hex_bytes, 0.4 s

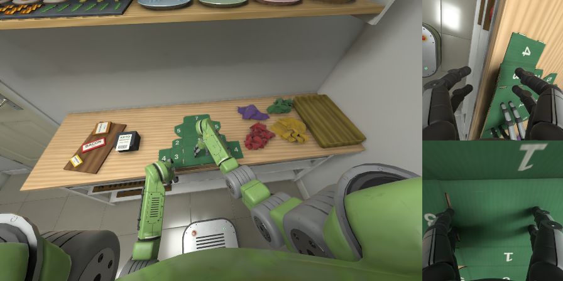R -30 781 445, 0 100 1, -99 0 -14, 126, tips 18 -74 147, 18 75 146, -18 74 146, -18 -74 147. L -221 738 302, -6 91 40, -33 -40 85, 75, tips 18 46 146, 18 -45 147, -18 -45 146, -18 45 147. Base. Camera 1655, 0 82 57, 100 0 0

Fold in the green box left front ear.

8008008008008008000F88008008008007F180580080080080080C7F987D8C189C81D7FD7FD67D800800800800800800800800800800800800800800800
